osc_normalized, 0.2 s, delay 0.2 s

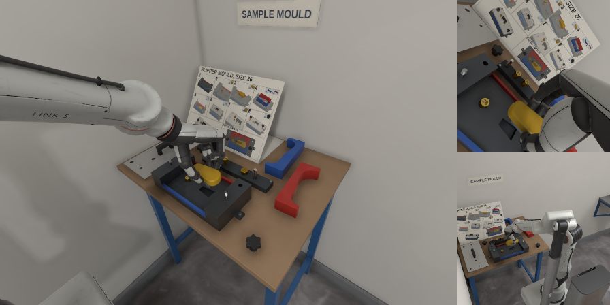R 541 91 101, 4 -18 -98, 99 13 1, 42, tips 21 35 176, 34 98 178, 9 98 177, -14 60 79, -31 60 72. Base. Camera 226 -292 525, 60 54 -59, 64 -77 -6

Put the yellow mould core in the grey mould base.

[-0.004, 0.003, -0.022, 0.000, 0.000, 0.000, 0.60, 0.000, 0.000, 0.000, 0.000, 0.000, 0.000, 0.000, 0.000, 0.000, 0.000, 0.000, 0.000, 0.000, 0.000, 0.000, 0.000, 0.000, 0.000]
